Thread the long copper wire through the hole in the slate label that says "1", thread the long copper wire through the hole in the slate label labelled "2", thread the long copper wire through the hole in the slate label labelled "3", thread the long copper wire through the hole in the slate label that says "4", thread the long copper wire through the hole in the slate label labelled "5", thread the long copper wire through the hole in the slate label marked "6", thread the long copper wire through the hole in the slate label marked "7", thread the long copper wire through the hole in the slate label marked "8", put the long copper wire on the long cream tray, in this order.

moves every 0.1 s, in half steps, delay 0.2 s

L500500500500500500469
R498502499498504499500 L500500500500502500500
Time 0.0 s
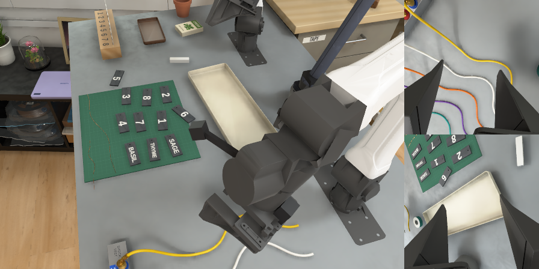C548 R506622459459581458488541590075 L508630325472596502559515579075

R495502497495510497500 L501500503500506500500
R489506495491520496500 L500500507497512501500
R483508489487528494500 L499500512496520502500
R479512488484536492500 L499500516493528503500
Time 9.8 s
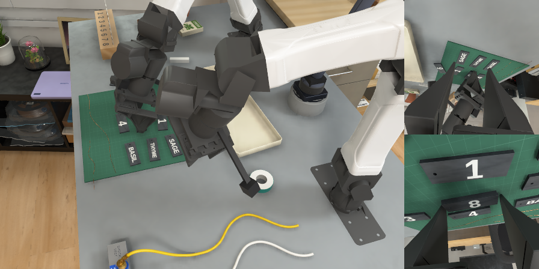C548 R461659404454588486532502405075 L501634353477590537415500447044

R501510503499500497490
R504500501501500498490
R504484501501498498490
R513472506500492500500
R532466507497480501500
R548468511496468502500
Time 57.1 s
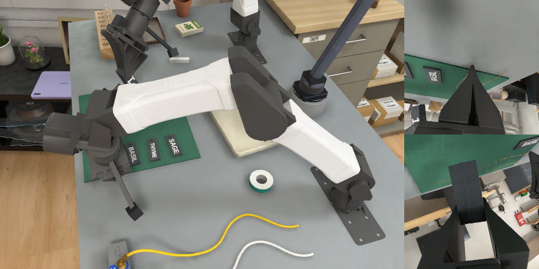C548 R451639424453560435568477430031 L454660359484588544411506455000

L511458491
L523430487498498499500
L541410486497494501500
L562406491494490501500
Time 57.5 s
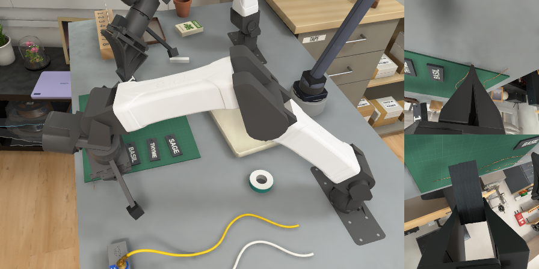C548 R451639424453560435568477430031 L456657358485589544411507455000

L581416494493486500500
L598436494492482497500
L606450497492480494500
L613456501490478493500
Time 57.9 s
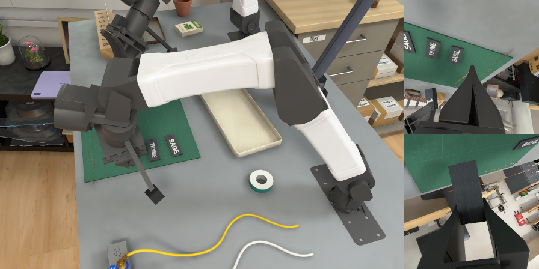C548 R451639424453560435568477430031 L466643357482590540414505450000

L613456501490478493500
L613454501489478495500
L613454501489480495500
L614454502490480493500
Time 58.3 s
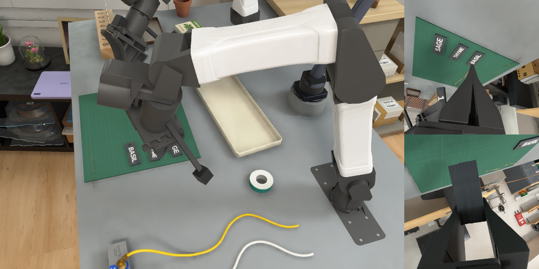C548 R451639424453560435568477430031 L482636357480592534420505440000

L608462512492482494500
L593476526493484496500
L570490535495490497500
L550500536
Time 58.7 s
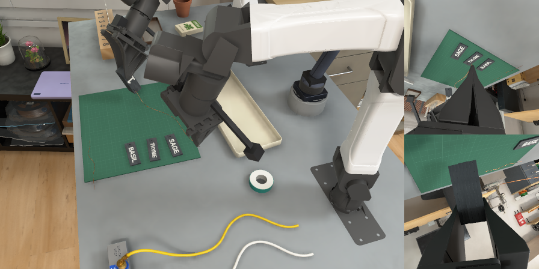C548 R451639424453560435568477430031 L502628358479594526428503430000

L530504527
hold
hold
hold
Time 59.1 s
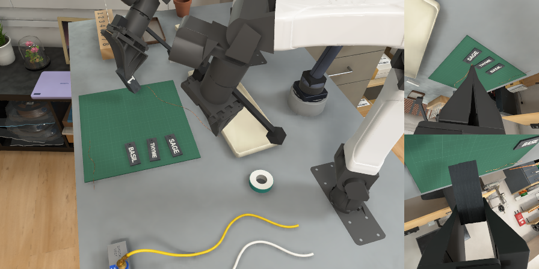C548 R451639424453560435568477430031 L509627364479595524431503428000

hold
R497474491494502506500
R504468493496504507500
R509462497497508508500 L504498501499498502500
R516460494498508506500
R518460491497508505500 L502500501
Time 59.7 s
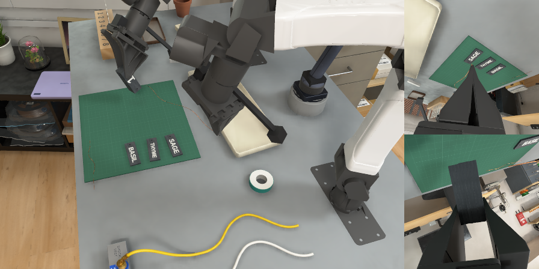C548 R451639424453560436567477429031 L510627364480595524431503428000

R518464491497506505500
R515468488497504505500 L500500500
R513470485
hold
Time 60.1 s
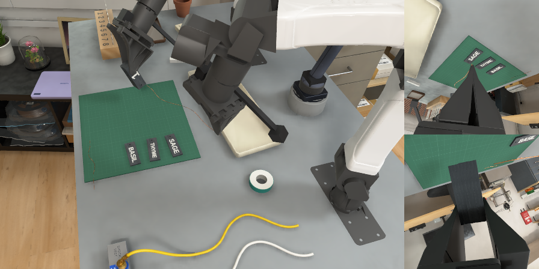C548 R455635424450561439563479426031 L510627364479595523431503428000

hold
R494480491496502507500
hold
hold
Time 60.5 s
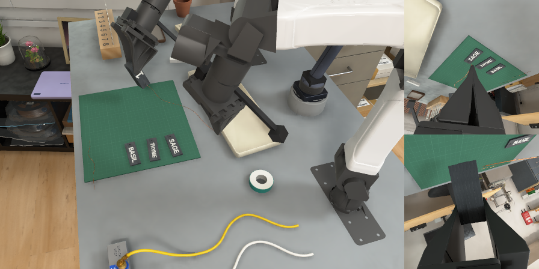C548 R458634423449562440563479425031 L510627364479595523431503428000

hold
R496478492
R497478491493500507500
hold
R495478489492498509500
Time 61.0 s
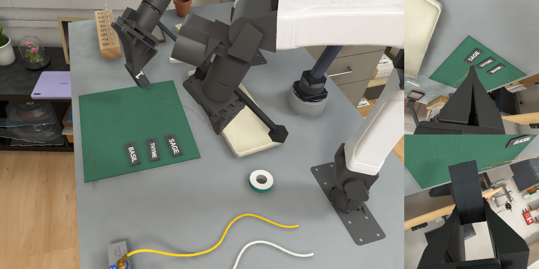C548 R458634423449562441562479425031 L510627364479595523431503428000

hold
R495474487
hold
hold
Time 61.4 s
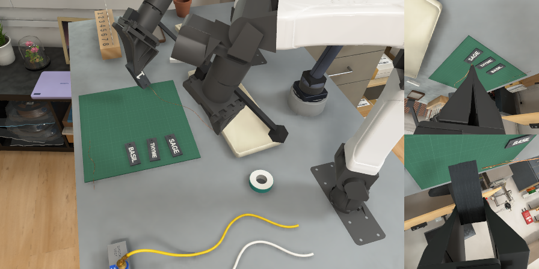C548 R458634423449561440563479425031 L510627364479595523431503428000

hold
R492474490493498510500
R492472490492498512500
hold
R492474487491500511500
hold
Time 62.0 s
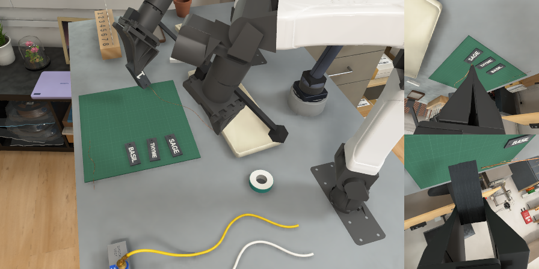C548 R458634423448561440563480425031 L510627364479595523431503428000

R492474490
R492474490492498509500
hold
hold
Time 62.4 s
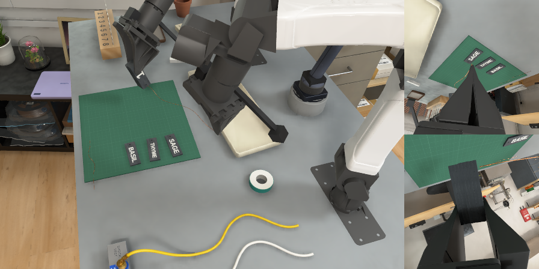C548 R458633422447559439563479425031 L510627364479595523431503428000

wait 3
R492476490493500510500
R494476491
hold
R492476490492498509500
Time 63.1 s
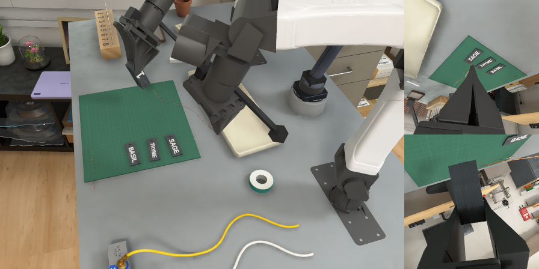C548 R458633422447559439563480425031 L510627364479595523431503428000

R492476490
hold
hold
hold
